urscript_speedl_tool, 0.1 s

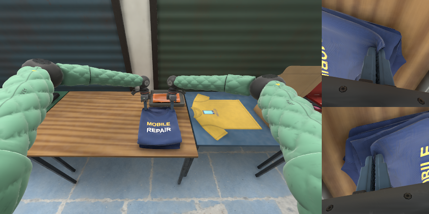R 88 613 673, 0 96 -27, 2 -27 -96, 4. L -121 612 672, 1 96 -27, -3 27 96, 2. Base. Head 0 41. Camera 1514, 0 67 74, 100 0 0

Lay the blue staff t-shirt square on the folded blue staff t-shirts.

speedl(in_tool([0.003, -0.024, -0.003, -0.24, -0.01, -0.01]), a=5) # right
rq_move(249) # right
speedl(in_tool([0.001, 0.022, 0.007, 0.14, 0.00, 0.00]), a=5) # left
rq_move(255) # left
set_base([0.000, 0.000, 0.00])
set_head([0.00, 0.00])
